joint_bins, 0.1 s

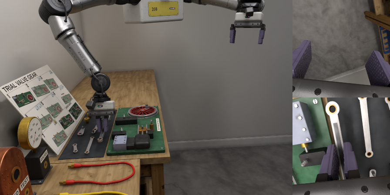R joints 62 74 -123 96 33 -32 -77, 339 -540 60, 25 -18 -95, -59 -81 0, 12. L joints 71 15 -72 82 -107 91 -7, 572 6 344, 2 -15 -99, -94 -35 3, 94. Torso joints 745. Base. Camera 1132 -890 450, -78 55 -31, 59 80 -6

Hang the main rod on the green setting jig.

127 126 132 141 122 113 138 0 128 128 128 128 128 128 128 255 128 128 128 128
